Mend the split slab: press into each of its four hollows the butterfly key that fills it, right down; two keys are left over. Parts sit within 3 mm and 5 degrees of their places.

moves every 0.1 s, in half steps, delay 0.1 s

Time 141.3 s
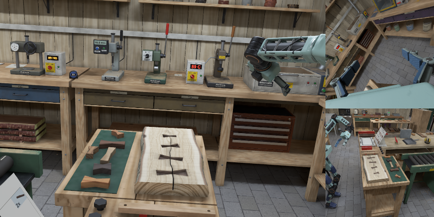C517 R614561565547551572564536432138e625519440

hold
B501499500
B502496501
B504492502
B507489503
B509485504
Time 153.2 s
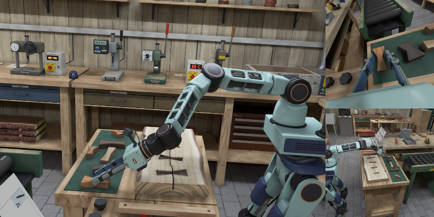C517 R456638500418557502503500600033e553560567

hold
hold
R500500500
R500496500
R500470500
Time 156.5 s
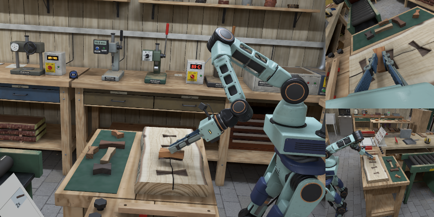C517 R521622534420559510516505599019e564527594

R500506542492500497500
R500508523
R500512506
R498514499498500499500
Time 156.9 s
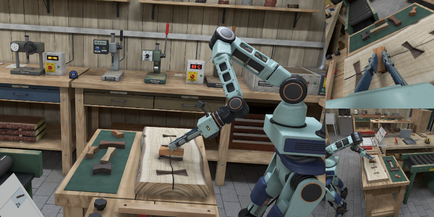C517 R522623541421561507516509598019e567526605

R497514501496500499500
R499512504
R499510502
R499506502
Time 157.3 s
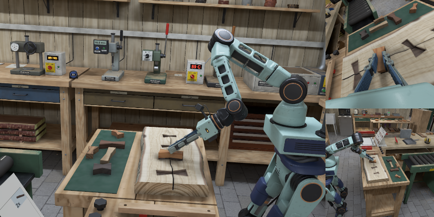C517 R521627541421561506516510598019e566529605

R498502506
R498500506
R496500505502500501500
R496504499508500501500
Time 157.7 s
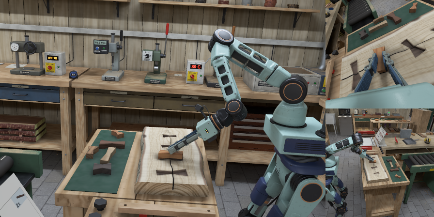C517 R521627542421562506516510598019e567529606

R498508495515500501500
R499512496514500503500
R501514496511500504500
R501516498507500504500
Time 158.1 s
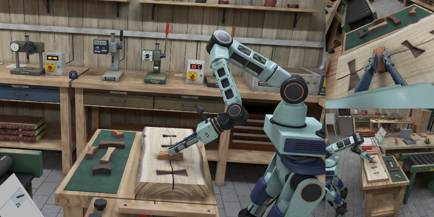C517 R521629541420560511515502599019e564530600

R501514498502500505500
R500508500
hold
hold
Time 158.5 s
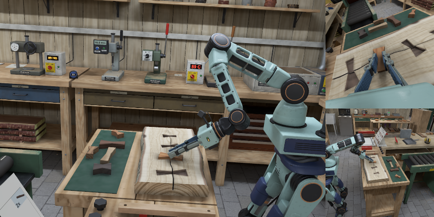C517 R521630541419557513515500599019e562533596

R500504500501500498516
hold
hold
hold
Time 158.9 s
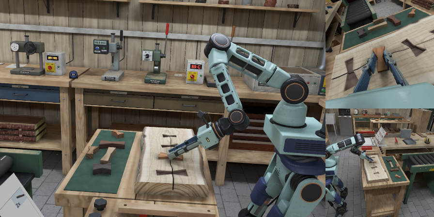C517 R521631541419557513515500599034e562533596

hold
hold
R500486500500498500500
R497460501500492500500
R492448510499484502500
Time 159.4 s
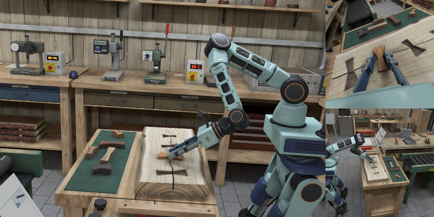C517 R521630541419557512515500599035e562532597

R481454525499474502500
R465466547500472500505
R450482572500474500500
R442496584500478500512
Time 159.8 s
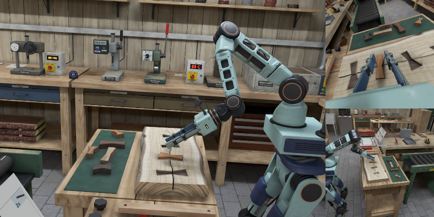C517 R517620547418557499499500600036e574520611

R439500591500480500500
R438500593499480502511
R439498591499480502500
R439500591500480500511
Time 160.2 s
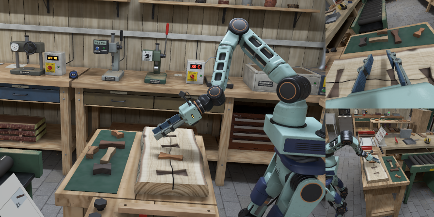C517 R504620565419557486483500598054e589517630

R439500591500480500500
R439500591499480502512
R440500589499480502500
R440498587500480500507
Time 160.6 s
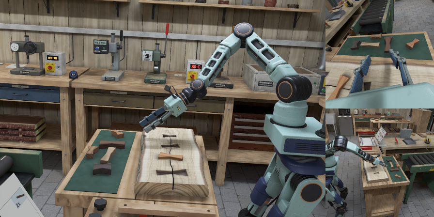C517 R489620588423557472466500594074e601526646

R440498589500480500500
R442500588500482500500
R442502590500482500500
R441504586499480502500
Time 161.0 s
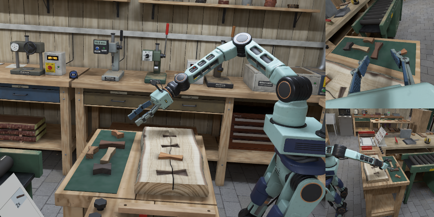C517 R476620607429558461452500588078e600539653

R444512578499482502500
R450522559500480500500
R463534528502476501500
R476534509501480503500
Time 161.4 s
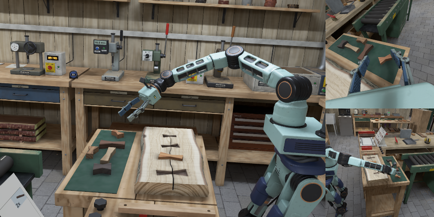C517 R466622621435558450440501580078e594551653

R491518501
R499502502
hold
hold
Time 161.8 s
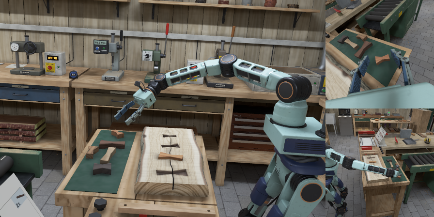C517 R463627622439557445433500574078e588559650

R490518492501500498500
R481536487500498500500e479536487
R480542485500498500500e477540486
R486536491e479532488
